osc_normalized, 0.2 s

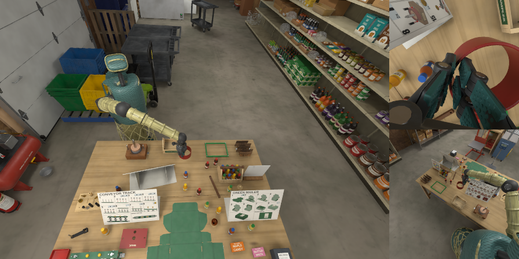R 841 186 227, 1 -1 -100, -39 92 -1, 9. Base. Camera 1564 -231 1518, -53 40 -75, 55 84 6

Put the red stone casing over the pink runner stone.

[-0.203, -0.227, 0.159, 0.006, 0.008, 0.103, 1.00, 0.000, 0.000, 0.000]
